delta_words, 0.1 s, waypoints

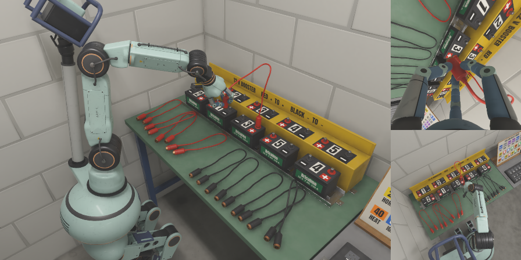R 86 671 1074, 42 84 33, 67 -53 52, 20, tips 0 -16 146, 17 9 147, -17 8 147. Base. Camera 949, -3 61 80, 100 5 0

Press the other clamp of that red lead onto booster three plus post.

R right 40 down 41 away 66 tipaway 2 tipright 2 close 14t500522488i470484479m530484479 B500500500
